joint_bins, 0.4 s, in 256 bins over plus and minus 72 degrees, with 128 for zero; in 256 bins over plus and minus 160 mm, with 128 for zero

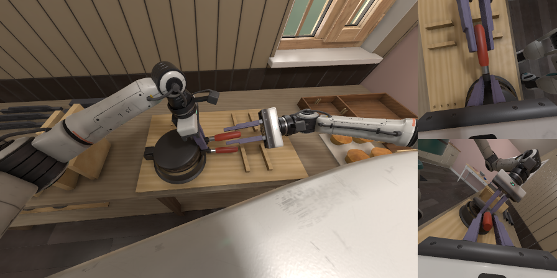R joints 28 80 -60 108 -9 46 -150, 393 -182 149, 24 95 -18, 84 -11 53, 34. L joints 71 5 -73 87 -103 90 -27, 415 -97 116, -6 -25 -97, -97 25 0, 18. Torso joints 375. Base. Head -19 54. Camera 139 -24 534, 56 -19 -81, -32 -95 0

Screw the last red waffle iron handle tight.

129 128 127 129 129 127 147 40 128 128 128 128 128 128 128 0 128 128 128 128 128 128
